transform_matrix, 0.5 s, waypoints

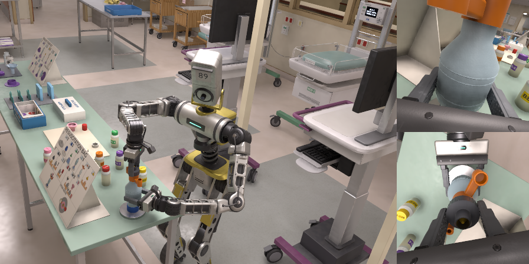R 502 1 223, 0 0 -100, 90 43 0, 47. L 504 -6 94, 24 -97 -9, -97 -24 0, 70. Base. Camera 1434 1038 1159, -70 -54 -46, -65 76 10
right matrix: -0.433 0.901 0.002 0.502 0.901 0.433 0.000 0.001 -0.001 0.001 -1.000 0.223; gripper: 0.047
left matrix: 0.020 -0.971 0.239 0.504 -0.086 -0.239 -0.967 -0.006 0.996 -0.001 -0.088 0.094; gripper: 0.070
base: 0.000 0.000 0.000

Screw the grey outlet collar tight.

right matrix: 0.555 0.832 0.002 0.501 0.832 -0.555 -0.002 0.001 -0.001 0.002 -1.000 0.223; gripper: 0.044
left matrix: 0.022 -0.971 0.240 0.504 -0.083 -0.241 -0.967 -0.006 0.996 0.001 -0.086 0.094; gripper: 0.060
